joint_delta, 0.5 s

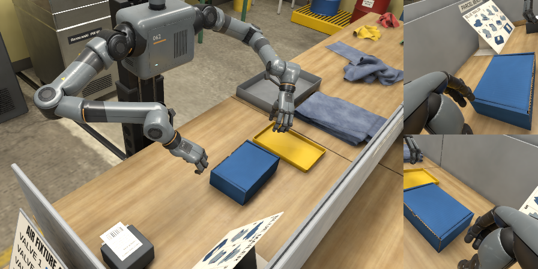R joints 10 72 -24 128 69 -52 27, 492 -206 992, -15 27 -95, 91 42 -2, 28, tips 17 25 124, 26 69 125, 6 69 124, -15 69 121. L joints 15 64 -23 115 79 -52 0, 537 203 981, -8 -24 -97, -80 60 -8, 64, tips 17 -6 124, 27 -85 125, 6 -86 125, -16 -86 121. Torso joints 734. Base. Camera 1058 -769 1804, -53 55 -65, 69 72 5

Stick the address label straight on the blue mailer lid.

R162552814458722657207501t500500500i500500500m500500500r500501500 L484521501536465507506484t500493500i500510500m500510500r500510500 B500500500
